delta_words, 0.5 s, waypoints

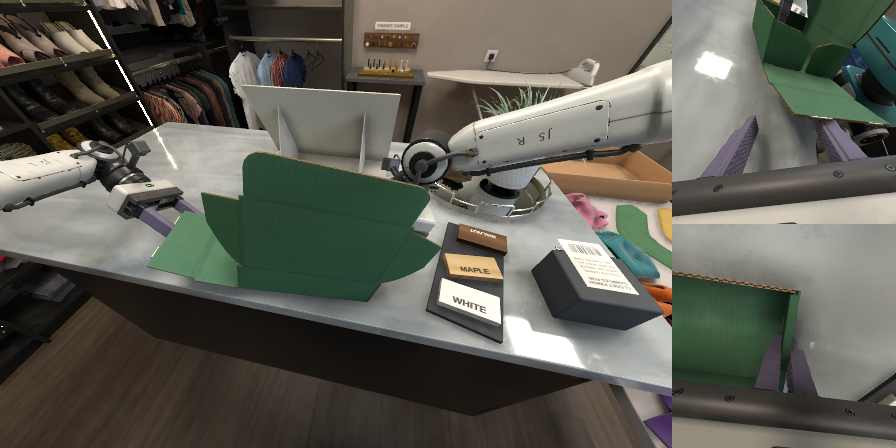R 63 409 292, -25 97 0, 97 25 1, 9. L -281 375 335, 77 54 -33, -3 -49 -87, 78. Base. Head 0 45. Camera 433, 0 70 71, 100 0 0

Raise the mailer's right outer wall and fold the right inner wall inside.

R left 7 down 1 tipright 14 close 9 L right 11 up 29 near 27 tipnear 8 cw 1 tipright 8 open 6 B500500500
